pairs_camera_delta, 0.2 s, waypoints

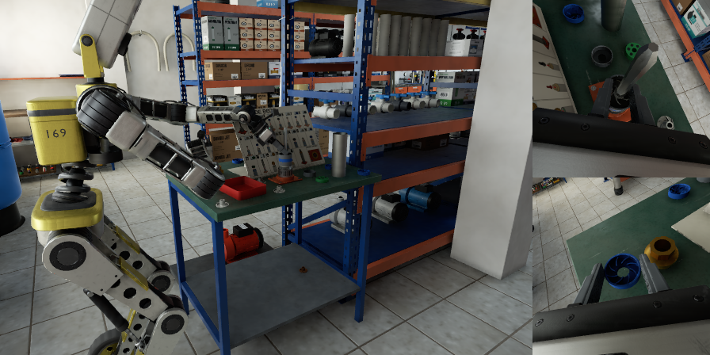R -274 -54 1402, -14 22 96, 98 -7 16, 52. L 73 -104 1363, 72 66 22, 2 29 -96, 25. Base. Camera 426, -2 -95 -30

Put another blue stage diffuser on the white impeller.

R: position x=+0 y=+0 z=+0 rotation rx=-0.1 ry=+0.0 rz=+0.1 grip=-3 | L: position x=+0 y=+0 z=+0 rotation rx=+0.0 ry=-0.1 rz=+0.3 grip=+5 | base forward=+0 left=+0 turn_left=+0.0
